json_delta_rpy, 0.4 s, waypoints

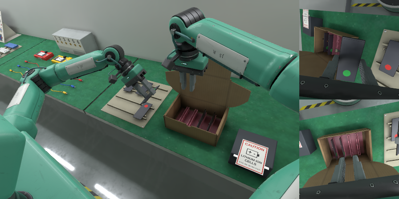R 570 -7 1038, 0 0 -100, -11 99 0, 18. L 547 163 948, 6 -65 -76, -7 76 -65, 46. Base. Camera 159 -241 1449, 50 52 -69, 60 -78 -16

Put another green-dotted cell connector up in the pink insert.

{"right": {"position": {"x": 0.2, "y": 0.8, "z": -0.6}}, "left": {"position": {"x": 24.5, "y": -73.3, "z": 10.8}, "rotation": {"roll": -26.2, "pitch": -2.1, "yaw": 0.9}, "grip": 0.38}, "base": {"forward": 0.1, "left": -0.1, "turn_left": 0.0}}
